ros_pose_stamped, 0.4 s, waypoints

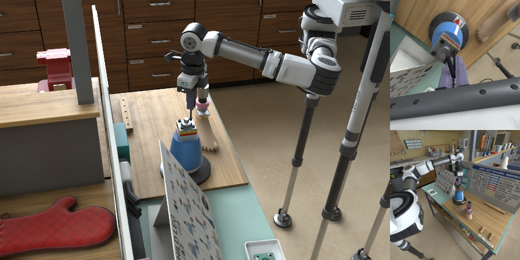R 720 169 1064, 1 -1 -100, -60 -80 0, 4. Base. Camera 988 1281 1865, -19 -76 -62, -97 23 3
pose: {position: {x: 0.7196, y: 0.1689, z: 1.0642}, orientation: {x: 0.949, y: -0.314, z: 0.004, w: 0.003}}
gripper: {position: 0.0044}
base: {forward: 0.0000, left: 0.0000, turn_left: 0.000}

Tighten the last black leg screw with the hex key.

pose: {position: {x: 0.7196, y: 0.1679, z: 1.0622}, orientation: {x: 0.681, y: -0.732, z: 0.005, w: 0.002}}
gripper: {position: 0.0002}
